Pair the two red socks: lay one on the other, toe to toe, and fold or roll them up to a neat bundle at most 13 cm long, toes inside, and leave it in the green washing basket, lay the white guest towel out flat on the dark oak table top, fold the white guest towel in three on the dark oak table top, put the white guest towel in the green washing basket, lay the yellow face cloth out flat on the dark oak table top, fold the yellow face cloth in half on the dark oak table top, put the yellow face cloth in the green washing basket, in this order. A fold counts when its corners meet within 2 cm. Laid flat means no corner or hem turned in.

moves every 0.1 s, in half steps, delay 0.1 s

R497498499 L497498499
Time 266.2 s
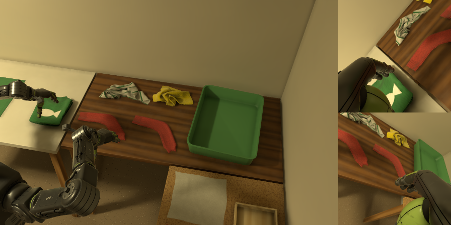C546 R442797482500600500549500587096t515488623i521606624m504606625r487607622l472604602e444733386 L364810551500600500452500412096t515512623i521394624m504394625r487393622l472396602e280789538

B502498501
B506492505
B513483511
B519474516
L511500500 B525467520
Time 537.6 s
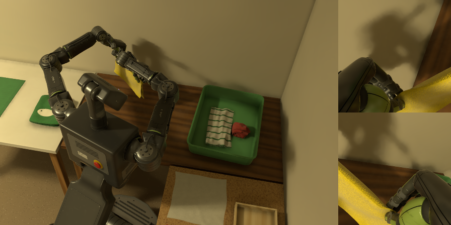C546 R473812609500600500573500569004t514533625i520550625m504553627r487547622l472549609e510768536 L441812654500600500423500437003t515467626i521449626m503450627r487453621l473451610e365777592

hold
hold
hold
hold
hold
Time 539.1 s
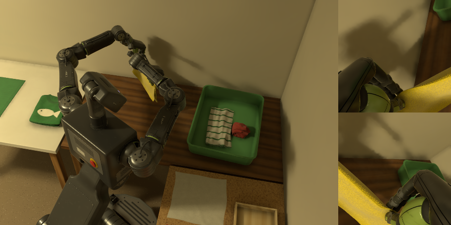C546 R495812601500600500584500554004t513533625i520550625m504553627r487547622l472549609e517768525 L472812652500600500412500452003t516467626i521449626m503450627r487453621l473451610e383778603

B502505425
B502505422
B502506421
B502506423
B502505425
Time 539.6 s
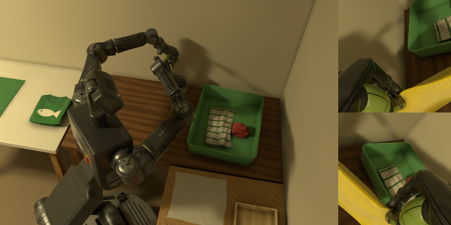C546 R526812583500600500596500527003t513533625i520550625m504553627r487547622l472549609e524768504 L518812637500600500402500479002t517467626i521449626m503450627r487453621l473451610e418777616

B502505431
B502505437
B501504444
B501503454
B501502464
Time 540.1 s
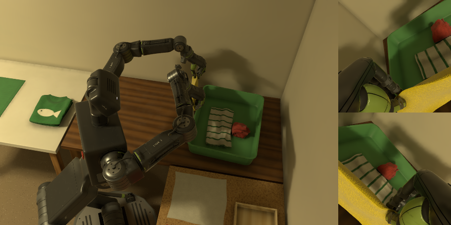C546 R546812561500600500600500504003t512533625i520549625m504553627r487547622l472549609e525768484 L551812616500600500400500503002t518467626i521449626m503451627r487453621l473451610e451777620

B501502476
B500501487
hold
hold
hold
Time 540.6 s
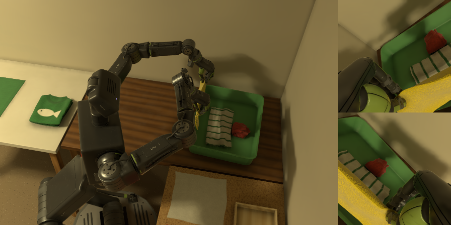C546 R550812555500600500600500497003t512533625i520549625m504553627r487547622l472549609e525768478 L559812609500600500400500509002t518467626i521449626m503451627r487453621l473451610e461777619

hold
hold
hold
hold
hold
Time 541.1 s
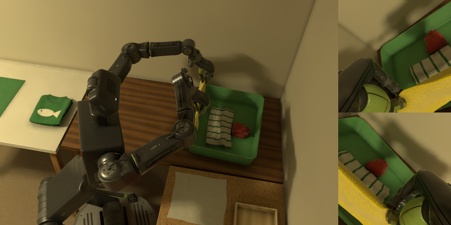C546 R550812555500600500600500497003t512533625i520549625m504553627r487547622l472549609e525768478 L559812609500600500400500509002t518467626i521448626m503451627r487453621l473451610e461778619

hold
hold
hold
R523512487500502500500 L525510488500502500500
R545528479502506500500 L552524477500504500500
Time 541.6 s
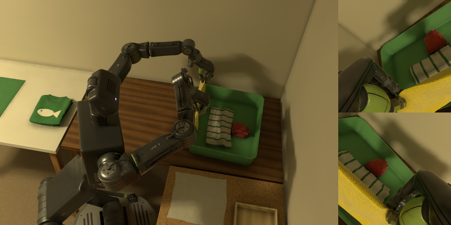C546 R550812555500600500600500497003t512533625i520549625m504553627r487547622l472549609e525768478 L559812609501600500400501509002t518467626i521448626m503451627r487453621l473451610e461778619

R554542475502506500500 L560536472
R546546477500504500500 L552540477502504500500
R529550486500504500500 L531550486
R515556491 L517556491
R510560495 L510558495
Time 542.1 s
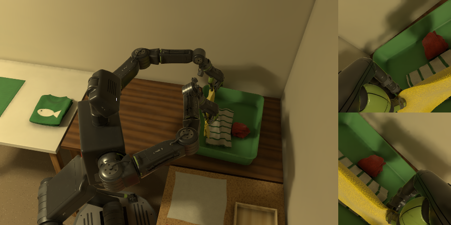C546 R562825550499600500600501493003t512533625i520549625m504553627r487547622l472549609e528776474 L572824604500600500401499513002t518467626i521448626m503451626r487453621l473451610e473781613

R512560495 L512558495
R520554493e502544500 L520554493e521518487
R527546490 L527548492
R533542490502500498500 L533540490502500496500
R537536490 L535536490503500490500
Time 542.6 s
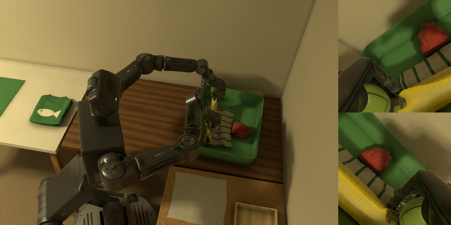C546 R568840548500600500600500492003t512533625i520549625m504553627r487547622l472549609e529786474 L578839603500600501401500513002t518467626i521448626m503451626r487453621l473451610e478787610

R537534490502500496500 L535534490505500484500
R537534490 L535534488507500482500
R537532490502500496500e494538500 L535534488505500482500
R535532490 L533532490505500484500
R531530492502500498500 L529530492
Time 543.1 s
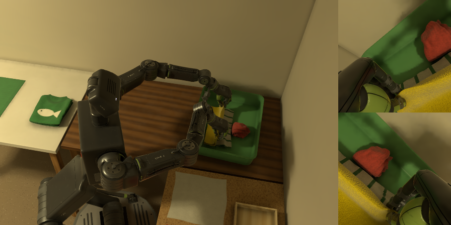C546 R578850546502600501600498493003t512533625i520549625m504553627r487547622l472549609e529794474 L589849601514599505402513513002t518466626i521448626m503451627r487453621l473451610e484794605

R526528494 L525528492502500496500
R518524495 L518524493
R510522495 L508520495
R502520498 L500518498
R496518500 L496514500500500498500
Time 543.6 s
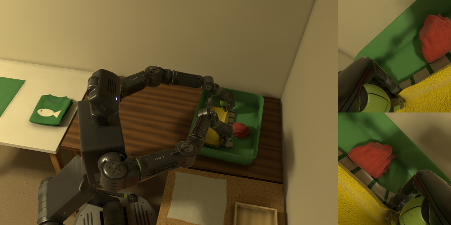C546 R584858545503600502600497493003t512533625i520549625m504553627r487547622l472549609e527799475 L595857599516599506402515513002t518466626i521448626m503451627r487453621l473451610e489799599

R496512500 L496508498
Rt504516496
L498500498
Lt499483495
Ri500493498
hold
